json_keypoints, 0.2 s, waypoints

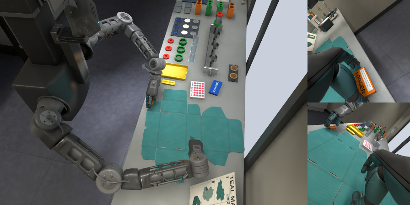R 622 -155 88, -1 17 -99, -3 99 17, 30, tips 16 16 107, 16 78 108, 6 44 74, -10 40 66. L 374 185 27, -1 0 -100, 11 99 0, 96, tips 15 9 124, 24 -102 125, 6 -103 125, -10 -41 66. Base. Camera 530 -656 1178, -10 58 -81, 99 13 -2
{"right": {"points": [623.8, -175.5, 205.9, 622.9, -179.8, 83.4, 621.6, -130.4, 92.0], "thumb": [15.7, 15.9, 106.9], "index": [16.0, 78.2, 107.9], "middle": [6.1, 43.7, 74.1], "ring": [-10.1, 40.3, 66.3]}, "left": {"points": [374.9, 184.8, 146.9, 380.7, 242.3, 26.8, 367.4, 127.0, 27.1], "thumb": [14.7, 8.9, 123.8], "index": [23.7, -102.5, 125.4], "middle": [5.9, -103.0, 125.3], "ring": [-9.7, -40.7, 65.9]}, "base": [0.0, 0.0, 0.000]}

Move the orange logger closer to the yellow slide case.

{"right": {"points": [623.9, -175.9, 206.1, 622.9, -180.1, 83.6, 621.6, -130.8, 92.1], "thumb": [15.7, 15.8, 107.7], "index": [16.1, 78.3, 107.8], "middle": [6.1, 43.7, 73.6], "ring": [-10.0, 40.3, 66.4]}, "left": {"points": [374.7, 184.6, 139.5, 380.7, 242.1, 19.4, 367.4, 126.8, 19.6], "thumb": [14.6, 9.0, 123.8], "index": [23.7, -101.9, 125.4], "middle": [5.9, -102.8, 125.3], "ring": [-9.7, -40.7, 66.0]}}
